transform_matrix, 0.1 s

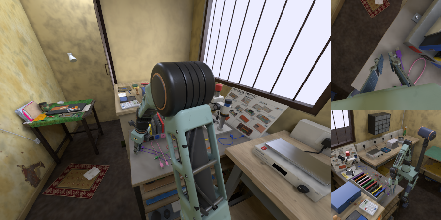R 515 117 850, 18 19 -96, 76 -65 1, 20. Base. Camera 6 106 1391, 83 -27 -48, -31 -95 0
matrix: 0.621 0.762 0.182 0.515 0.737 -0.647 0.193 0.117 0.265 0.014 -0.964 0.850; gripper: 0.020
base: 0.000 0.000 0.000

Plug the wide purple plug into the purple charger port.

matrix: 0.623 0.763 0.171 0.508 0.737 -0.646 0.199 0.122 0.262 0.002 -0.965 0.848
